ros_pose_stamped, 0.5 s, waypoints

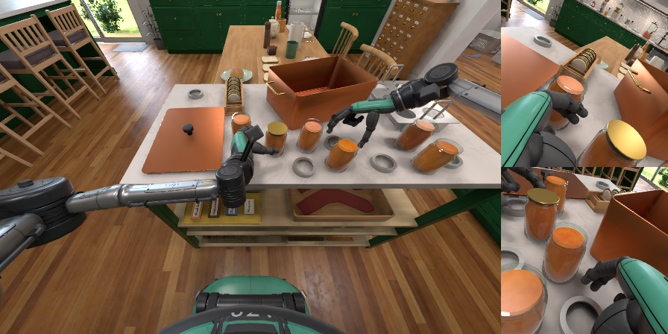R 550 -299 59, -23 26 -94, 63 77 5, 84, tips 15 -3 124, 24 97 126, 6 96 126, -10 40 66, -21 40 59. L 509 -37 78, 58 -68 -44, -77 -64 -3, 84, tips 15 3 125, 24 -96 125, 6 -96 125, -10 -40 66, -21 -39 59. Base. Head 0 43. Camera 151 0 416, 61 0 -79, 0 -100 0
right_pose: {position: {x: 0.5500, y: -0.2989, z: 0.0590}, orientation: {x: -0.326, y: -0.929, z: -0.083, w: 0.154}}
right_gripper: {position: 0.0842}
right_thumb: {thumb_x: 0.0152, thumb_y: -0.0029, thumb_z: 0.1243}
right_index: {index_x: 0.0235, index_y: 0.0965, index_z: 0.1257}
right_middle: {middle_x: 0.0059, middle_y: 0.0960, middle_z: 0.1256}
right_ring: {ring_x: -0.0098, ring_y: 0.0403, ring_z: 0.0660}
right_little: {little_x: -0.0211, little_y: 0.0396, little_z: 0.0592}
left_pose: {position: {x: 0.5094, y: -0.0370, z: 0.0779}, orientation: {x: 0.765, y: -0.368, z: 0.482, w: 0.214}}
left_gripper: {position: 0.0838}
left_thumb: {thumb_x: 0.0145, thumb_y: 0.0027, thumb_z: 0.1247}
left_index: {index_x: 0.0237, index_y: -0.0961, index_z: 0.1251}
left_middle: {middle_x: 0.0065, middle_y: -0.0960, middle_z: 0.1255}
left_ring: {ring_x: -0.0096, ring_y: -0.0403, ring_z: 0.0658}
left_little: {little_x: -0.0211, little_y: -0.0389, little_z: 0.0595}
base: {forward: 0.0000, left: 0.0000, turn_left: 0.000}
head: {pan: 0.002, tilt: 0.752}

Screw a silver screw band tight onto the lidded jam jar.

right_pose: {position: {x: 0.5690, y: -0.2919, z: 0.0495}, orientation: {x: -0.255, y: -0.967, z: -0.001, w: 0.003}}
right_gripper: {position: 0.0837}
right_thumb: {thumb_x: 0.0155, thumb_y: -0.0024, thumb_z: 0.1244}
right_middle: {middle_x: 0.0059, middle_y: 0.0962, middle_z: 0.1257}
right_ring: {ring_x: -0.0098, ring_y: 0.0404, ring_z: 0.0655}
right_little: {little_x: -0.0218, little_y: 0.0397, little_z: 0.0587}
left_pose: {position: {x: 0.5106, y: -0.0381, z: 0.0776}, orientation: {x: 0.769, y: -0.359, z: 0.480, w: 0.222}}
left_thumb: {thumb_x: 0.0146, thumb_y: 0.0026, thumb_z: 0.1247}
left_index: {index_x: 0.0236, index_y: -0.0966, index_z: 0.1259}
left_middle: {middle_x: 0.0065, middle_y: -0.0962, middle_z: 0.1255}
left_ring: {ring_x: -0.0096, ring_y: -0.0402, ring_z: 0.0653}
left_little: {little_x: -0.0209, little_y: -0.0389, little_z: 0.0598}
base: {forward: -0.0001, left: 0.0000, turn_left: 0.000}
